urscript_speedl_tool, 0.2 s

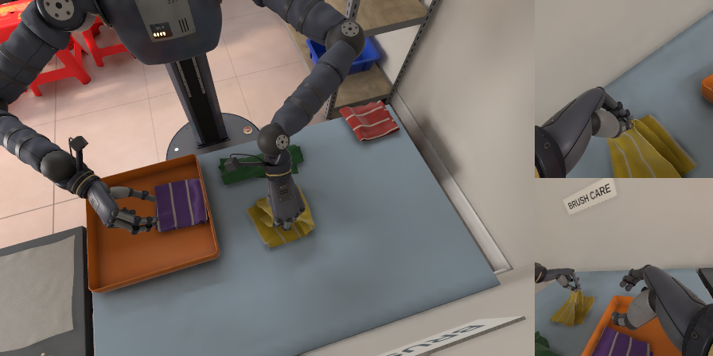R -295 675 262, 82 57 9, 25 -22 -94, 50, tips 14 14 124, 23 79 125, 6 79 125, -10 40 66, -21 39 59. L 4 752 255, -4 99 -12, -29 10 95, 0, tips 14 -39 125, 24 -50 126, 5 -50 126, -10 -43 56, -22 -42 51. Base. Camera 847, -3 89 45, 100 3 0

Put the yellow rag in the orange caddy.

speedl(in_tool([0.000, 0.000, 0.000, 0.00, 0.00, 0.00]), a=5) # right
rq_move(121) # right
set_thumb([0.000, 0.000, 0.000]) # right
set_index([0.000, 0.000, 0.000]) # right
set_middle([0.000, 0.000, 0.000]) # right
set_ring([0.000, 0.000, 0.000]) # right
set_little([0.000, 0.000, 0.000]) # right
speedl(in_tool([-0.001, -0.001, -0.006, 0.01, 0.04, -0.01]), a=5) # left
rq_move(255) # left
set_thumb([0.000, 0.000, 0.000]) # left
set_index([0.000, 0.000, 0.000]) # left
set_middle([0.000, 0.000, 0.000]) # left
set_ring([0.000, 0.000, 0.000]) # left
set_little([0.000, 0.000, 0.000]) # left
set_base([0.000, 0.000, 0.00])
